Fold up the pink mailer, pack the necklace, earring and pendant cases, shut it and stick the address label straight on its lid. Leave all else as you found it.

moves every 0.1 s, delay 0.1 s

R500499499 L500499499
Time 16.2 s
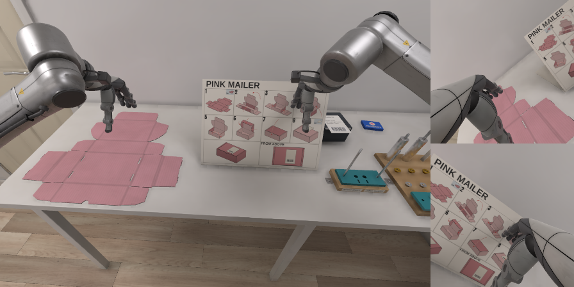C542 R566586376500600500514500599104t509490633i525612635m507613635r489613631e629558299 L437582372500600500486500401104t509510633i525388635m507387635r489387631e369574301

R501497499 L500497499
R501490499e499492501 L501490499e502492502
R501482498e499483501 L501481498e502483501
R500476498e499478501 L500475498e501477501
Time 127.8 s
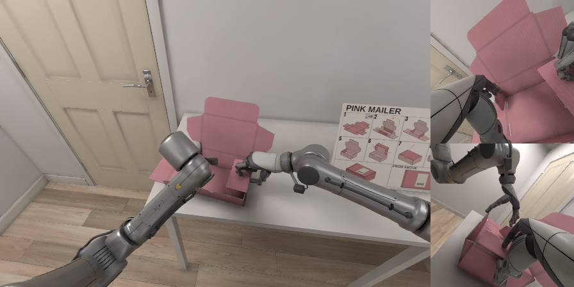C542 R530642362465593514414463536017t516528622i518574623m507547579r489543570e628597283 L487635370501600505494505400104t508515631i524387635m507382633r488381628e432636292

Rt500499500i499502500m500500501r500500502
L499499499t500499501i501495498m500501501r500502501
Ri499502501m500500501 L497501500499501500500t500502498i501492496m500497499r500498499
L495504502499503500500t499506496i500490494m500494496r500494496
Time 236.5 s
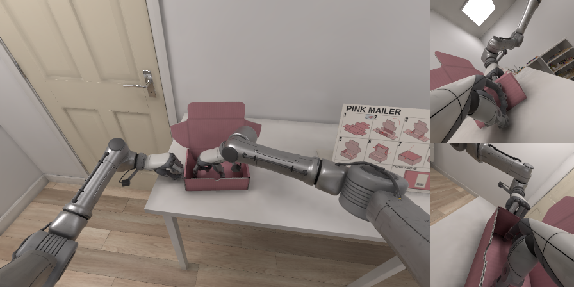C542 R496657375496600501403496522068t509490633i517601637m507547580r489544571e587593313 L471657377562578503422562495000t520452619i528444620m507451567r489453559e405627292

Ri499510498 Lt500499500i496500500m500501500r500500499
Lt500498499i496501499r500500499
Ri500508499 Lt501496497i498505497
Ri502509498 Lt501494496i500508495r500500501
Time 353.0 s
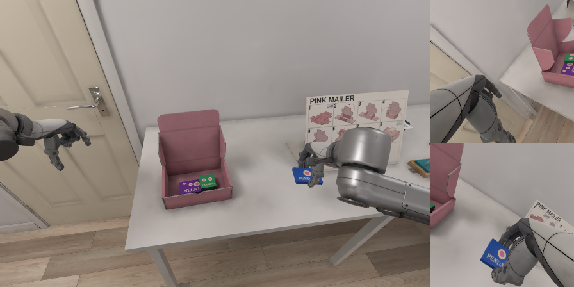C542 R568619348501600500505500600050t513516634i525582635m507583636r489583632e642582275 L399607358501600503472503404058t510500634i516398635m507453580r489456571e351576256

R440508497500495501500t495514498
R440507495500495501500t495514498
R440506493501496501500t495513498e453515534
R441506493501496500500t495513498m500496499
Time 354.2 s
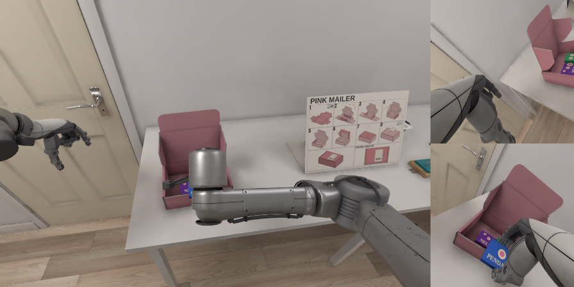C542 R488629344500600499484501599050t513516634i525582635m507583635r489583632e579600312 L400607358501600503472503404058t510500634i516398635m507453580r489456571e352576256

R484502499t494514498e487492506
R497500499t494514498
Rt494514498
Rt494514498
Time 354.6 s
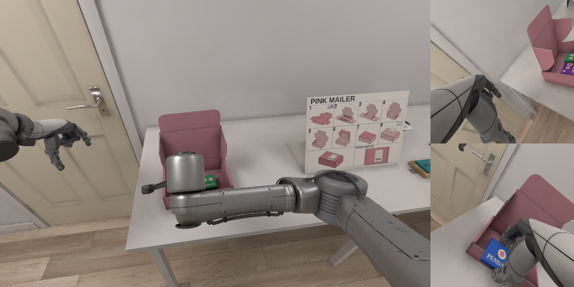C542 R479631343500600500482500598050t513516634i525582635m507583635r489583632e572598314 L400607358501600503472503404058t510500634i516398635m507453580r489456571e352576256

Rt494514498
Rt494514498
R502499499t494514498
Rt494514498
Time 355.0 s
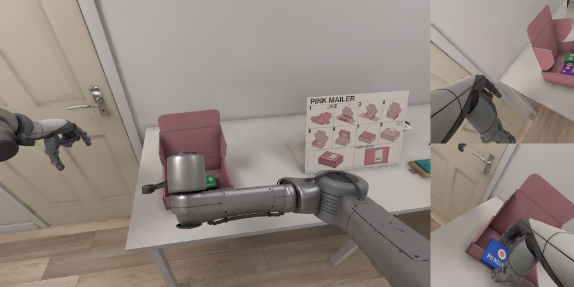C542 R479631343500600500482500598050t513516634i525582635m507583635r489582632e572598314 L400607358501600503472503404058t510500634i516398635m507453580r489456571e352576256

Rt494514498
Rt494514498
Rt494514498
R501499499500500499500t494514498
R499500507t494514498
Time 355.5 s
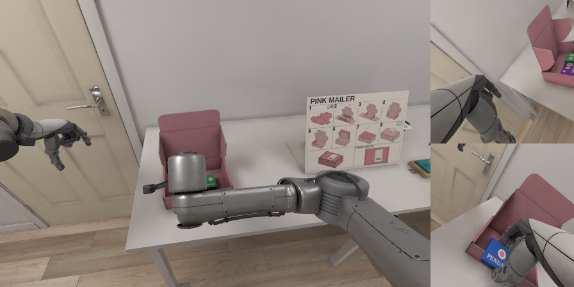C542 R480631344500600500482500598050t513516634i525582635m507583635r489582632e572598314 L400607358501600503472503404058t510500634i516398635m507453580r489456571e352576256

R496502521t494514498
R495506531t494514498
R495510533t494514498
R496517528t494514498
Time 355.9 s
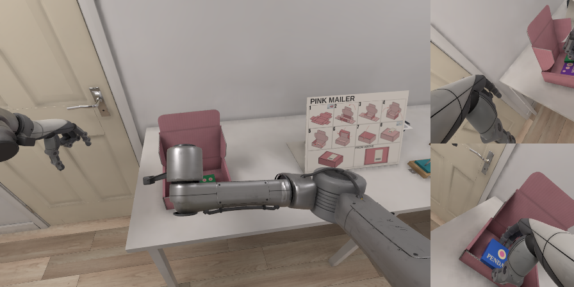C542 R478633352501600499482501598050t513516634i525582635m507583635r489582632e570596315 L400607358501600503472503404058t510500634i516398635m507453580r489456571e352576256

R497525520t494514498e494504498
R498531512t494514498e496508496
R500534507t494514498e496513493
R501529503t494514498e497513493
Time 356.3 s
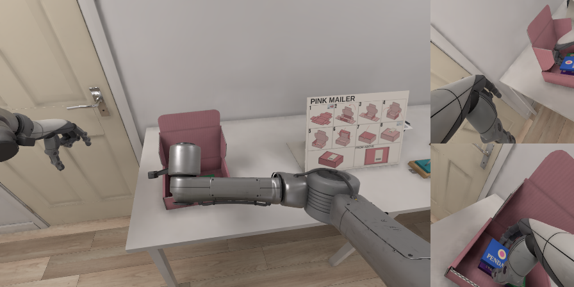C542 R476643362501600499482501598050t513516634i525582635m507583635r489582632e567598314 L400607358501600503472503404058t510500634i516398635m507453580r489456571e352576255

R500517500t494514498e498508495
R500507498t497507499i500497500m500498500r500499500
R501502498t500501500i500500501m500499500r500500501
Rt500499500i500501500m500501500r500501500
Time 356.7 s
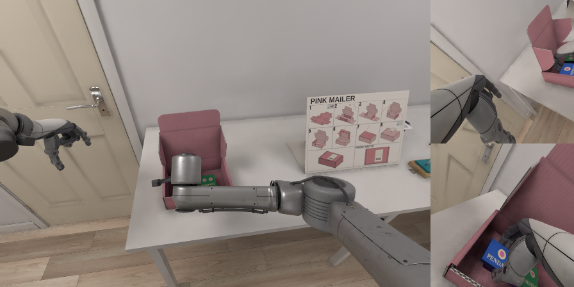C542 R476652363501600500482500598050t513516634i525582635m507583635r489583632e567601312 L400607358501600503472503404058t510500634i516398635m507453580r489456571e352576255

hold
Rt500499500i500501499m500501500r500501499
Rt500499500i500501500m500501500r500502500
Rt499495500i500505500m500505500r500505500
Rt499494500i500507500m500507500r500508500
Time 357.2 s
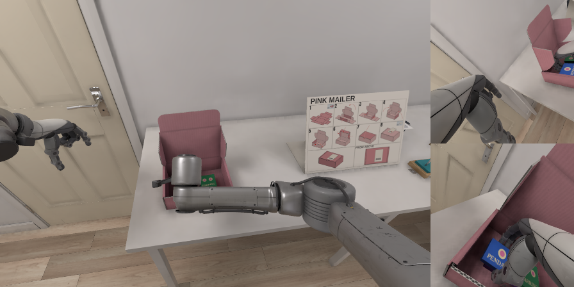C542 R476652363500600500482500598055t513514634i525585635m507585636r489585632e567602312 L400607358501600503472503404058t510500634i516398635m507453580r489456571e352576256

Rt499496500
Rt500499500
Rt500501500
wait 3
R501473499t500499500i500502500m500502500r500502500
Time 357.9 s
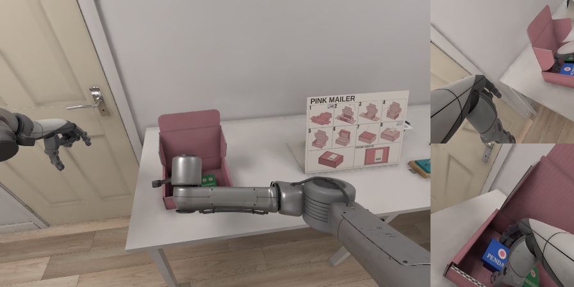C542 R476652363500600500482500598065t512510634i525591635m507591636r488592631e567602312 L400607358501600503472503404058t510500634i516398635m507453580r489456571e352576256

R501449497e502477513
R503447483
R507457467
R510474453
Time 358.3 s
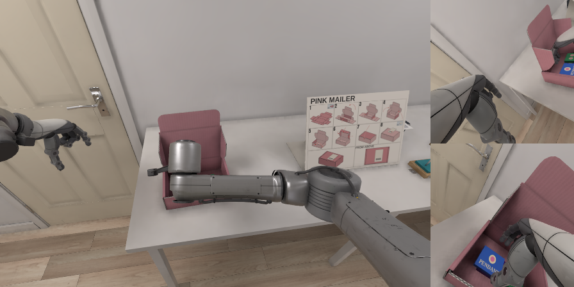C542 R477637360500600500482500598068t512509634i525593635m507593635r488594631e569595315 L400607358501600503472503404058t510500634i516398635m507453580r489456571e352576255

R511489448e509508495
R508497465
hold
hold
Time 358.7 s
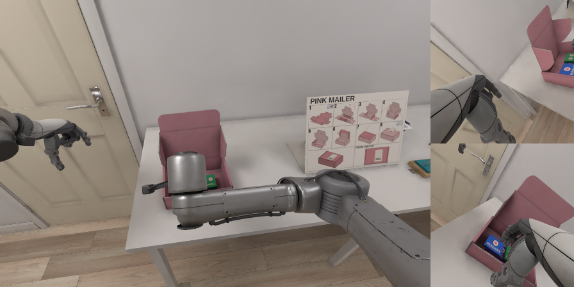C542 R480630342500600501482499598068t512509634i525593635m507593635r488594631e572598314 L400607358501600503472503404058t510500634i516398635m507453580r489456571e352576256

hold
hold
Rt500498501i499503501m499495498r500498500
Rt499492501i496509501m498479489r499483496
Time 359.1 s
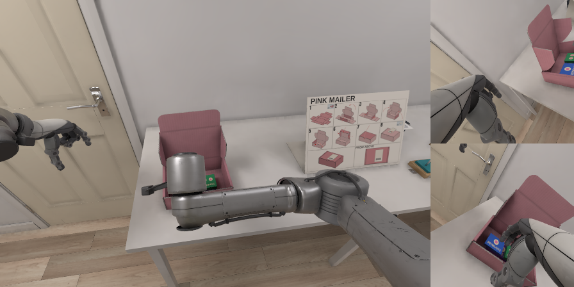C542 R480630342500600500482500598068t512509634i525593635m507593635r488594631e572598314 L400607358501600503472503404058t510500634i516398635m507453580r489456571e352576255

Rt498486500i494514500m499459468r499458477
R501499499t498484498i494512499m501462452r500455455
Ri495510498m502478459r502469452
Rt499494499m501494477r502489467
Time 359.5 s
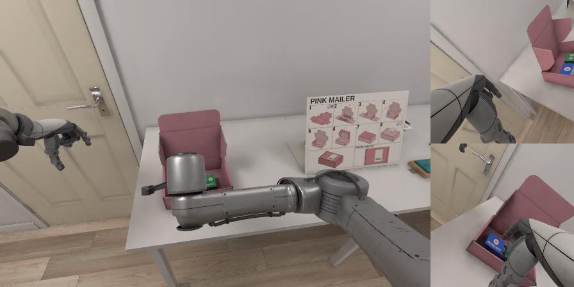C542 R480630342500600500482500598069t509494634i519608635m506549595r488548598e572598314 L400607358501600503472503404058t510500634i516398635m507453580r489456571e352576256

Rm500499492r501498486
Rr501499493
Rr500501495
hold
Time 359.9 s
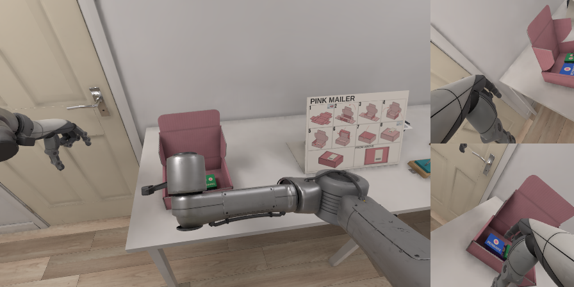C542 R480630342500600500482500598074t509490633i517612634m506547581r489543575e572598314 L400607358501600503472503404058t510500634i516398635m507453580r489456571e352576256

hold
hold
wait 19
R502488503502500501500t501505501i500492501 L511502505501505497500t499505500i500496500
R503474509504500501500t501509501i499488501 L522506513501510494500t499508499i501492499
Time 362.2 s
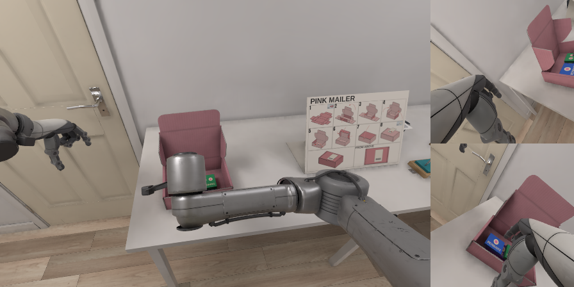C542 R480629342500600500482500598074t509490633i517612634m506547580r489544571e572598314 L400607358501600503471503404058t510500634i516398635m507453580r489456571e352576256

R504460515507500501500t502511501i500487501 L533510522501515491500t499509499i501491499
R504451520509500502500t502511500i500489499e502472513 L541513529501519489500t499506499i500494499
R505447521509500502500t502509499i500489495e503469513 L545515531502521488500
R506445521510500502500t502509496i500489492e503469512 L547516530503521487500e526532543
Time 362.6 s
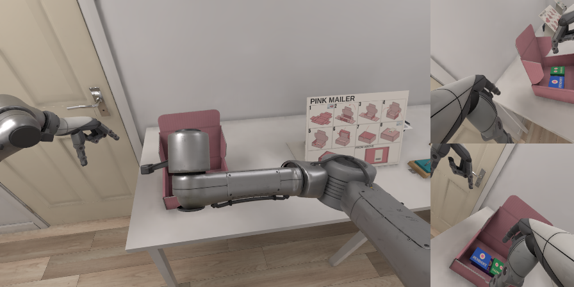C542 R481611350498599511482489598052t511503634i517595635m506547580r489544571e573590318 L416612369516599501449509414073t509510633i516388634m507453580r489456571e356581267

R505446522510500502500t502509493i500490490 L547516529503521486500e532534545
R505449526510500502500t502510490i500491493 L548516529502522486500e537531547
R505458535511500502500t503510491i501491496 L549516529502521487500
R504470544512500502500t502510495i500496499 L550516528502521488500
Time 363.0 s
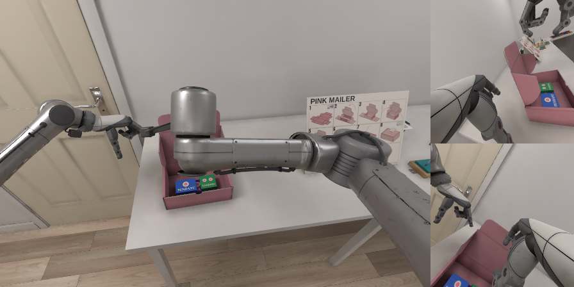C542 R483587365495596528482472594030t514518624i517580624m506547580r489544571e575574323 L440621384537593494426526438074t509510633i516388634m507453580r489456571e374597292

R501486550511500502500t501508498i500496500 L550516525503520488500
R499501549510500502500t499500503i500496499m500500499r500500499e500500500 L552517521503520488500
R499516530508500502500t499493502i500499500m501500500r500499500e502511497 L553517514502519489500
R500525509506500502500t499496499i500497500m500500501r500500501e504521494 L554516508502517489500
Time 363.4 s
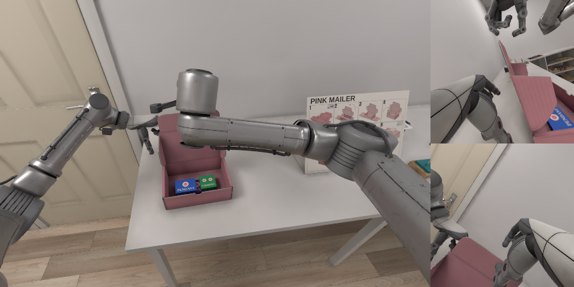C542 R483586384493591540483459590025t515521624i517576623m507547580r489543571e575572322 L463629392550585483417542464074t509510633i516388634m507453580r489456571e396603310

R501528498505499502500t500501498i500496501m500500501r500500501e504523493 L555516497502514491500
R501525496505500501500t501504498e504521493 L552515488501510494500
R501515497503500501500t501505500i501495500e502512496 L540511483501505497500
Rt501505500i501494500 L524507483
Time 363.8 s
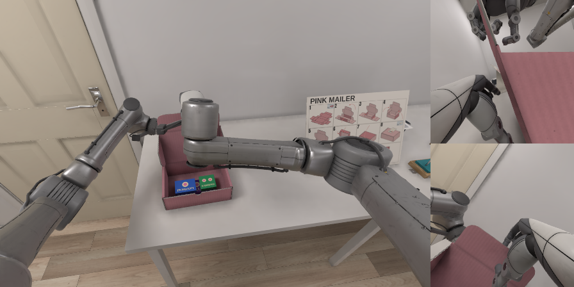C542 R482595384492589546484454587022t515521622i517572624m507547581r489543572e576579320 L483635390555580475417551478074t509510633i516388634m507453580r489456571e409606316

Rt501505500i501494500 L510503489500500500500
Rt501505500i501494500 L503500496
Rt501505500i501494500 L501499499
Rt501505500i500494500
